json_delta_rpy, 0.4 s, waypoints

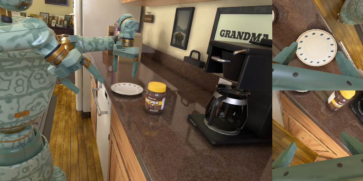R 496 124 124, 28 61 -74, 81 26 52, 110. L 428 377 116, -1 0 -100, -98 -18 0, 95. Camera 980 -222 344, -57 73 -36, 76 64 10

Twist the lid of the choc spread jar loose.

{"right": {"position": {"x": 50.8, "y": 38.4, "z": -28.0}, "rotation": {"roll": 33.2, "pitch": 22.5, "yaw": -15.7}}, "left": {"position": {"x": 66.8, "y": -0.7, "z": 14.1}, "rotation": {"roll": 0.0, "pitch": -0.5, "yaw": -48.2}}}
